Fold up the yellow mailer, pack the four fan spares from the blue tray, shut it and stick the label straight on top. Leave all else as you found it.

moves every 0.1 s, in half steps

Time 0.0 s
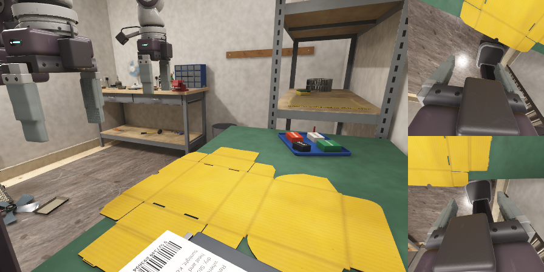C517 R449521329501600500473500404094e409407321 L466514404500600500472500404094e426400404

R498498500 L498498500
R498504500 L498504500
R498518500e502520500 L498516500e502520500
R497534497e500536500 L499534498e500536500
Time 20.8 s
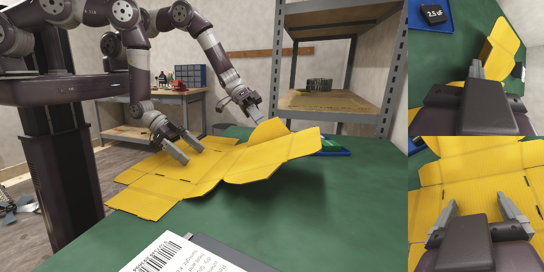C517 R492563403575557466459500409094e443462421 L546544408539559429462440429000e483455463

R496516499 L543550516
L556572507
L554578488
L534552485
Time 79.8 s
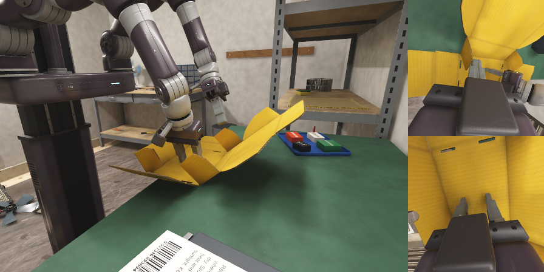C517 R489565397514594533592500461043e444453385 L512539415521584450460460417000e470433458

L460490554514530493500
L451514552514536491500
L449516552514536493500
L451516552514536493500
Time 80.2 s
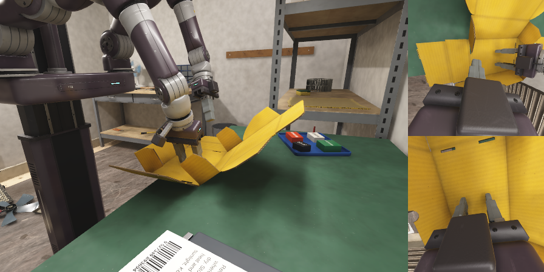C517 R489565397514594532592500461043e444453385 L502541426514587454439471426000e468429464

L449514552514538493500
L448514554512536493500
L449516552512536495500
L449516552510536494500
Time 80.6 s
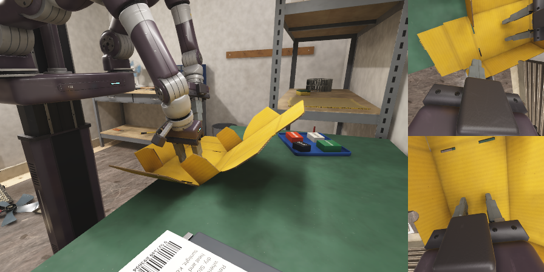C517 R489565397514594532592500461043e444453385 L492545437507591458420481444000e467427468

L449514550509534496500
L449514552509534496500
L449514552507534496500
L449516550505534497500
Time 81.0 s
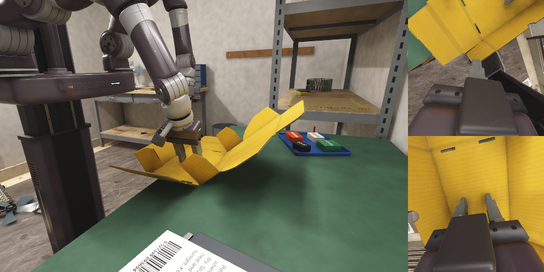C517 R489565397514594532592500461043e444453385 L481548449501593462407486465000e465427474

L453520542505530497500
L464536522504522499500
L479554501504512499500
L496564483502506500500
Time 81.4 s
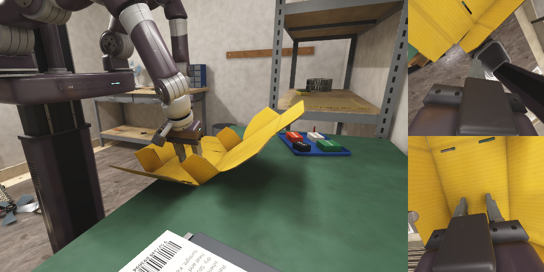C517 R489565397514594532592500461043e444453385 L475557452497594465403488478000e466433476

L508556473
L528524468
L546488462
L554466455
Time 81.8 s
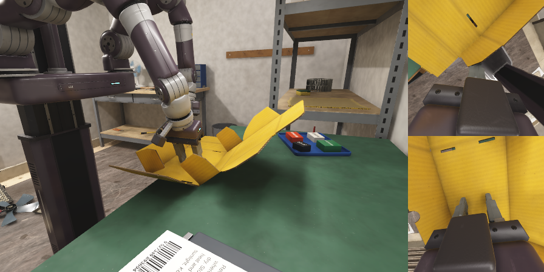C517 R489565397514594532592500461043e444453385 L482560445496594465403488478000e471439470

L549464450
L535470440
L518474432
L496484429
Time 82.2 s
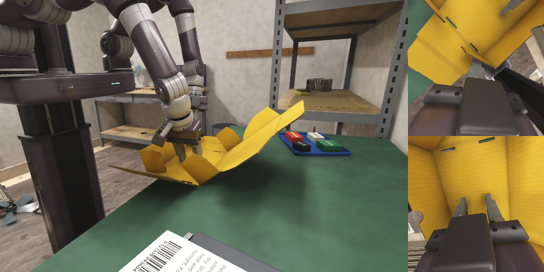C517 R489565397514594532592500461043e444453385 L488554432496594465403488478000e471435462

L477494431
L460508441
L450518457
L464516477
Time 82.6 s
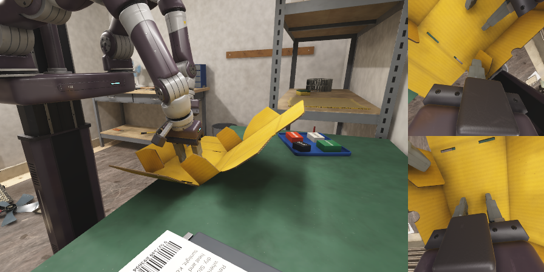C517 R489565397514594532592500461043e444453385 L479556421496594465403488478000e466436453

L485506492500500500500
hold
hold
hold
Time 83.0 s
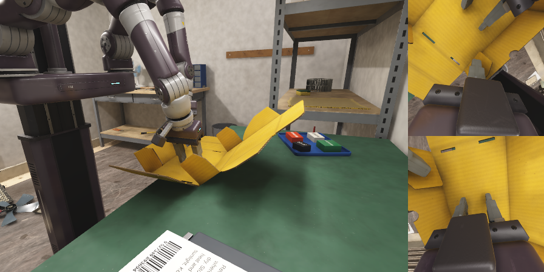C517 R489565397514594532592500461043e444453385 L479557420497594465403488478000e465437452

hold
L500500502
hold
hold
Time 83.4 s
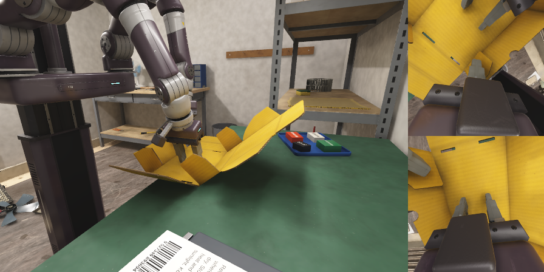C517 R489565397514593533592500461043e444453385 L479557421496594465403488478000e465437452

hold
L496502499
L496498501
L513470507
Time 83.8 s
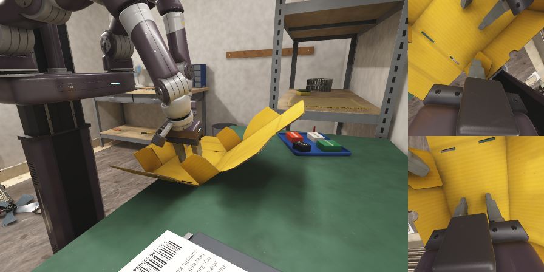C517 R489565397514594533592500461043e444453385 L479556421496594465403488478000e465437452

L533438518
L542418530
L540416538498498501500
L526452539494486499500
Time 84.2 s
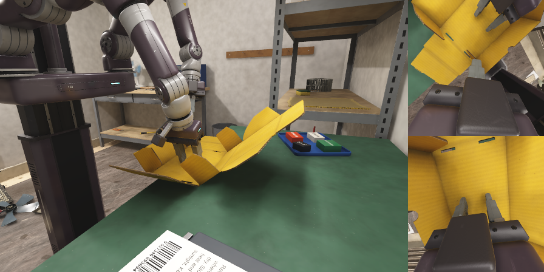C517 R489565397514594533592500461043e444453385 L487540427497593463404488476000e464424460

L510496537488472497500
L502518535486464497500
Re506514501 L500522535484464496500e489524537
L498522534484464496500
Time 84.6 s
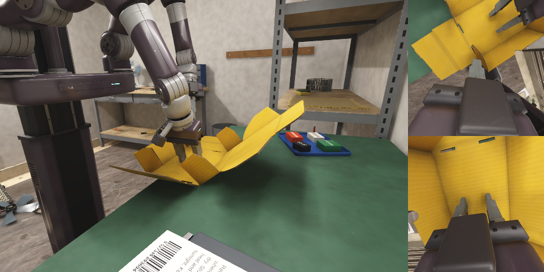C517 R489565397514594532592500461043e444453385 L487544435510589455412486455000e463426467

L498520534484464498500
L500518533482464498500
L500520533482464498500
L500520535482466498500
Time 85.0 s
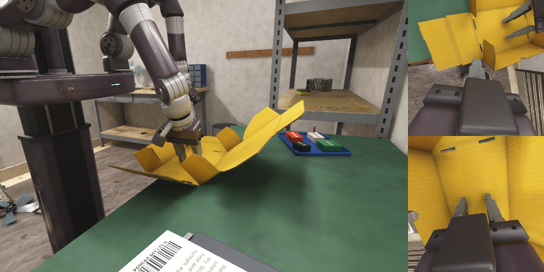C517 R489565397514594532592500461043e444453385 L487547441522583448424481437000e463432475

L500520535480468499500
L500520535480466499500
L500520535480466499500
L500518535478468497500
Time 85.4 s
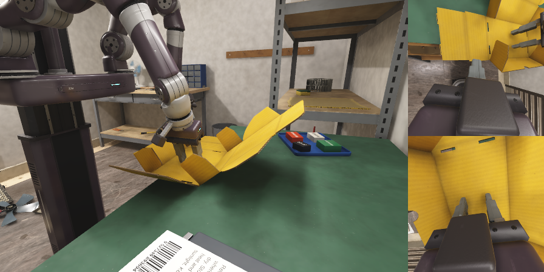C517 R489565397514594532592500461043e444453385 L488552449535574443441470425000e465440483

L498520534478468499500
L498520534478470499500
L500520535478470499500
L501528531478474499500
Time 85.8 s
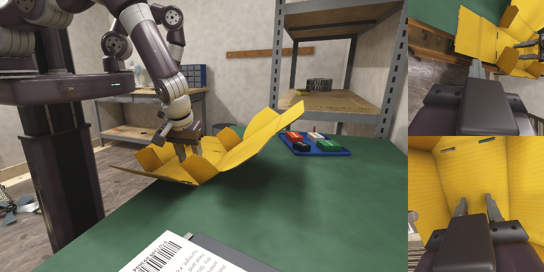C517 R489565397514594532592500461043e444453385 L488557458551563441461456419000e468452493

L500540525482478498500
L505562514490486498500
L512578501496494499500
L527562488
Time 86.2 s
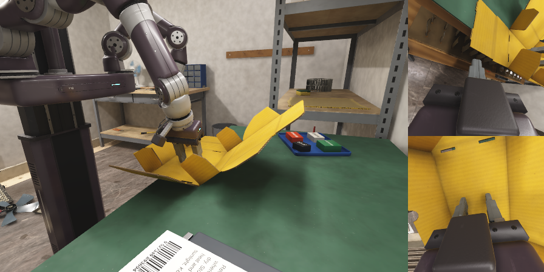C517 R489565397514594532592500461043e444453385 L489569460556558441467450420000e470469497

L539532484501500502500
L535492490504504507500
L523458499505508514500
L514430501507512522500
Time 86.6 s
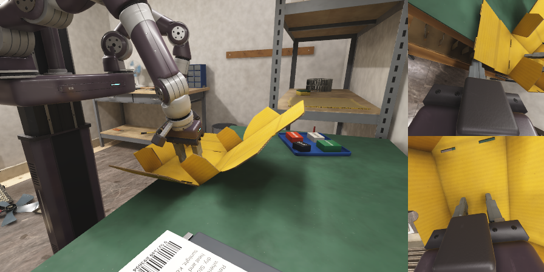C517 R489565397514594532592500461044e444453385 L496567458550563440467449420000e473465494

L507414497508516527500
L496404481511518525500
L488402462511516521500
L481408442510512517500
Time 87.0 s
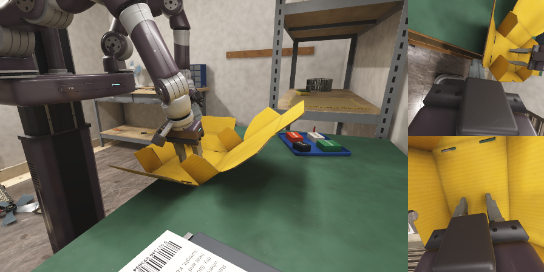C517 R489565397514594532592500460044e444453385 L495548453532575441467450420000e469439489

L474420428510508511500
L467436420511506505500
L468454425512504503500
L480474454
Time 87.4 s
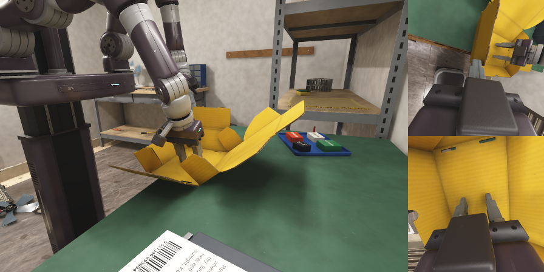C517 R489565397514593532592500460044e444453385 L489536438527580447467456416000e457424475

L497496493
L515522541492500500500
L528544572488498499500
L532562582486498497500
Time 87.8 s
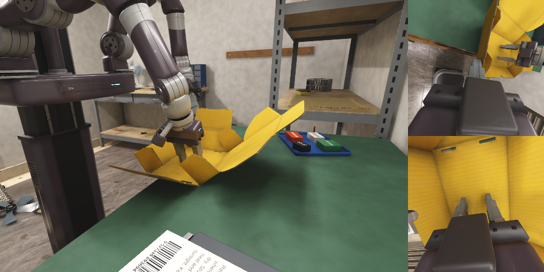C517 R489565397514594532592500460044e444453385 L493542448527577443467452419000e462428481

L527562578488498497500
L507520565
L489474555
L480450551
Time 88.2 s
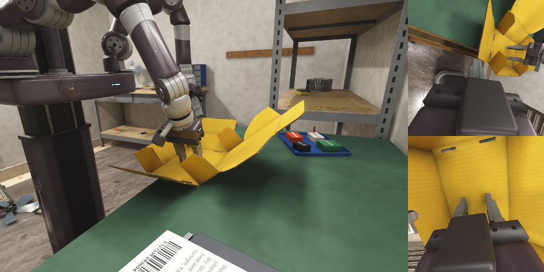C517 R489565397514594532592500460044e444453385 L494544462529574440467448421000e467434494

L482450543502502499500
L493468513505514495500
L505488481510526492516
L510498465514534491500
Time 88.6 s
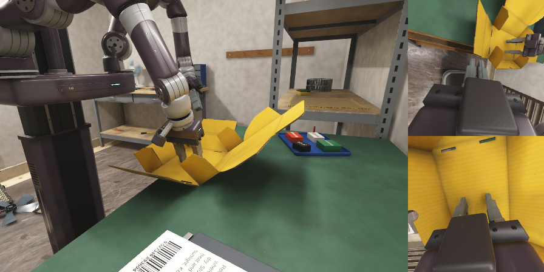C517 R489565397514594532592500460044e444453385 L493538463524577440455454423016e463427496

L511500463515536489515
L511498463513536489500
L509500463511534490508
L511500463511534490500
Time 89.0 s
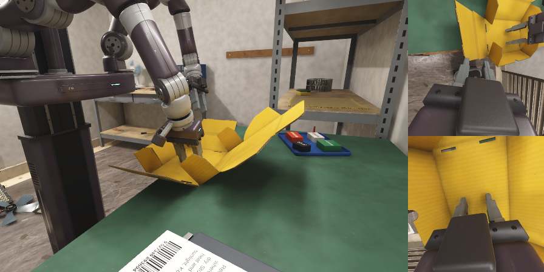C517 R489565397514594532592500460044e444453385 L495539455515581443433465434031e465427489

L510500465511536490508
L510498465511536490500
L512498466509534490507
L510500465509534490500
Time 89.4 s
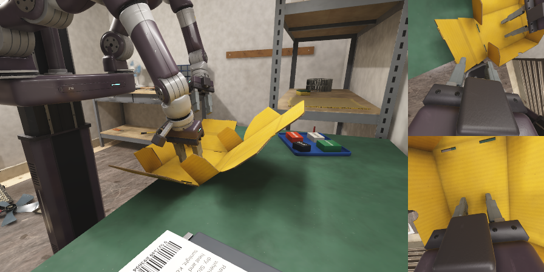C517 R489565397514594532592500460044e444453385 L498539448506584446416475452046e467427483

L510500465509534490508
L511498463509534490500
L512498466507536489508
L512498466506536491500
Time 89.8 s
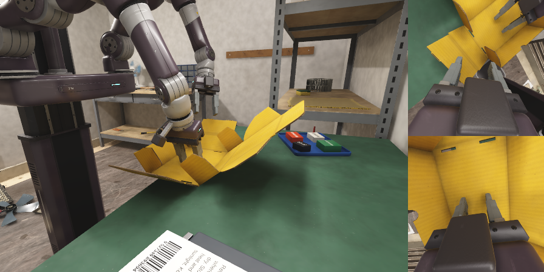C517 R489565397514594532592500460044e444453385 L500539440499587451405484475062e469428476

L510500465506534491508
L510500465506534491500
L510498465506536493507
L510498465504536493500
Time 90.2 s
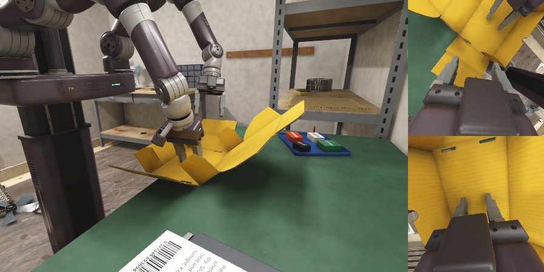C517 R489565397514594532592500460044e444453385 L503539433491590456400491500077e471430470

L510500465504534493508
L512500466504534493500
L512498466504536493508
L512498466504536493500
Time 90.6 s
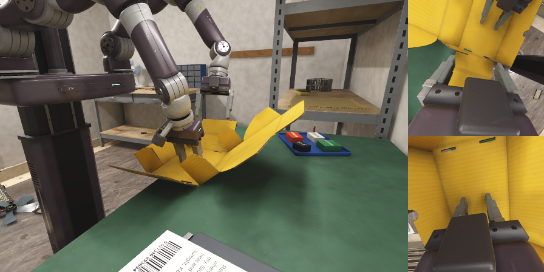C517 R489565397514594532592500460044e444453385 L506539425485591462404495526093e472433464

L509500469503532495500
L505500481500520498500
L502500492
L500498498
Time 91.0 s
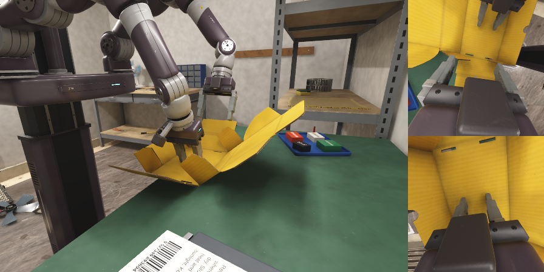C517 R489565397514594532592500460044e444453385 L507539422482592465408496538093e474436461

hold
hold
hold
L504518491500504498500
L508534485500506498500
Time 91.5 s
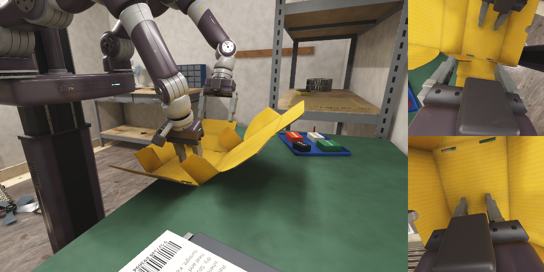C517 R489565397514594532592500460044e444453385 L507541421482592465408497539093e474437460

L500534490500504500500
L489520502
L477508509501500502500
L470506513503500505500
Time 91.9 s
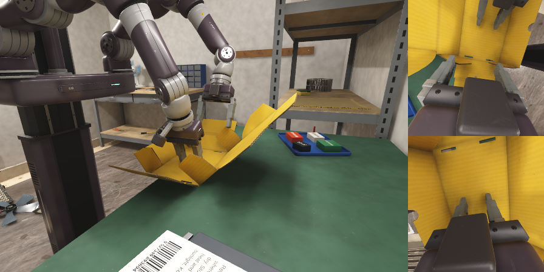C517 R489565397514593532592499460044e444453385 L506544421482592466409497540093e475440459

L468508513503500507500
L468510513503500507500
L473512512
L479514509502500500500
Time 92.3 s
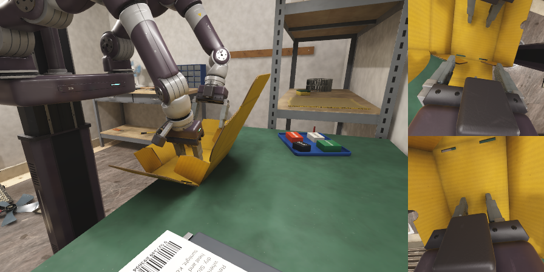C517 R489565397514593532592500460044e444453385 L500546424480592466409495540092e474438460

L482516508500500500500
L487514503500500498490
L493514496500500500500
L496514489500500500488
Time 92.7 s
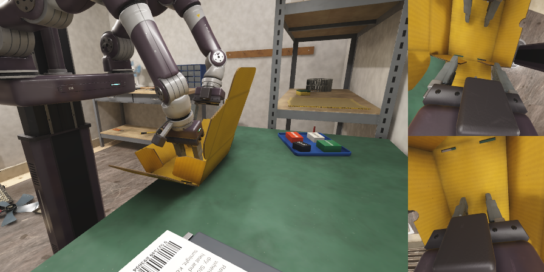C517 R489565397514593532592500460044e444453385 L498547423481592465409496540070e473438460

L499516485499500496500
R494510501 L500514484497500493489
R491474496 L501518480496500491500
R487432487502502500490 L502514482496500489500
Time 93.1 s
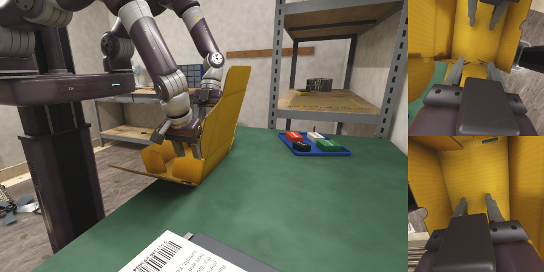C517 R488561396514593533592500461042e444451385 L499548420486592463409503540055e473438458

R486402474 L498514489500500492500
R477400466500502500487 L499514496501500496500
R475402459500500502500
R473410457501502502500 L500512502
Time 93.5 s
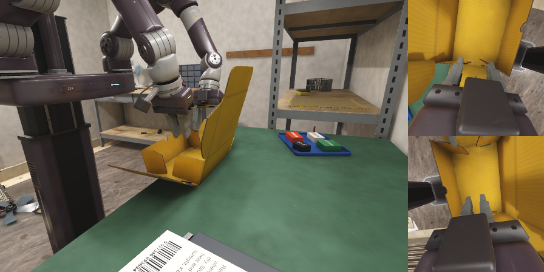C517 R483541389515593533591499459020e435435382 L499548418489592462409506540055e472438458

R475442457504516501500
R477476458506530501496
R479494460508536502500
R479494460510536502500
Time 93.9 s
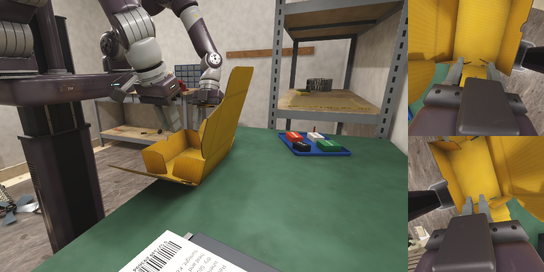C517 R479535380522592533581502441016e429428377 L499548418489592462409506541055e472438458

R479494460510536500500
R481494460508536500484
R480496462508536500500
R481494460510536500500
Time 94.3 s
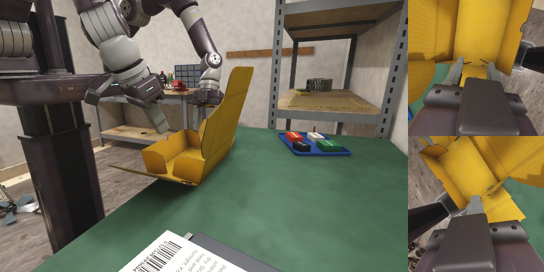C517 R474534371531589533562507422000e424426372 L499548418489592462409506541055e472438458

R479496460510536500500
R481496460510536500500
R480496462513534499500
R482494463513534499500
